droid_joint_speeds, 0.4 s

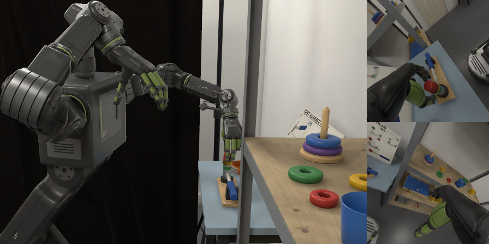R joints 133 63 -66 132 -67 109 -105, 269 -220 424, 0 0 -100, 100 -1 0, 96, tips 15 -12 123, 21 106 124, 4 106 125, -13 107 122, -28 104 102. L joints 104 76 -116 98 -54 56 116, 427 335 117, 0 0 -100, -32 95 0, 46, tips 15 -16 125, 24 -77 126, 7 -77 126, -10 -40 66, -22 -39 59. Torso joints 407. Base. Camera 591 -1173 636, -21 94 -25, 98 22 1

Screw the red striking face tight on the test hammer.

[0.00, 0.00, 0.00, 0.00, 0.00, 0.00, 0.00, 0.00, 0.000, 0.000, 0.000, 0.000, 0.000, 0.000, 0.000, 0.000, 0.000, 0.000, 0.000, 0.000, 0.000, 0.000, 0.000, 0.00, 0.00, 0.00, 0.00, 0.00, 0.00, 0.00, 0.71, 0.000, -0.015, 0.000, 0.000, 0.021, 0.000, 0.000, 0.021, 0.000, 0.000, 0.000, 0.000, 0.000, 0.000, 0.000, 0.000, 0.000, 0.000, 0.000]
